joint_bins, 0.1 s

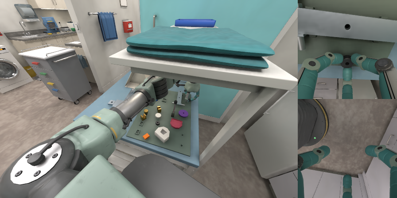R joints 87 102 -78 139 -122 117 -91, 234 -441 56, 0 0 -100, -3 -100 0, 70, tips 0 -43 147, 38 22 147, -37 21 147. L joints 86 6 -73 34 -142 110 44, 694 119 24, 9 -4 -99, 60 80 3, 18, tips 0 16 147, 15 -9 146, -16 -9 146. Torso joints 302. Base. Head 34 40. Camera 95 46 476, 63 43 -65, 56 -83 0

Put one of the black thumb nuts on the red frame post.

128 128 128 128 128 128 128 126 128 128 128 128 128 128 128 128 128 130 128 127 127 128 130 127 6 128 128 128 128 128 128 128 128 128 128 128 128 128 128 128
